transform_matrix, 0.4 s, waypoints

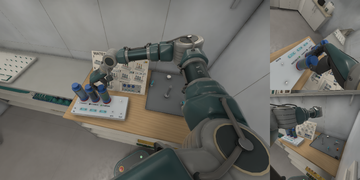R 544 -19 215, 0 -1 -100, 31 95 -1, 32, tips 16 22 124, 24 69 125, 6 71 126, -10 43 56, -22 42 51. Base. Head -27 56. Camera 116 -36 739, 50 -25 -83, -45 -89 0
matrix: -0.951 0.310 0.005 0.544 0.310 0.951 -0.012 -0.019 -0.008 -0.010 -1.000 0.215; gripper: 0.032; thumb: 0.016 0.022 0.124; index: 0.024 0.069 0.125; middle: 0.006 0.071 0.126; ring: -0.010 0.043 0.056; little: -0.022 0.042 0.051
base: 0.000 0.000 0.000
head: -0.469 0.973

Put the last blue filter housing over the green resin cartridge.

matrix: -0.658 0.753 0.003 0.547 0.753 0.658 -0.012 -0.018 -0.011 -0.005 -1.000 0.215; gripper: 0.017; thumb: 0.016 0.039 0.120; index: 0.023 0.061 0.123; middle: 0.006 0.062 0.123
head: -0.468 0.972
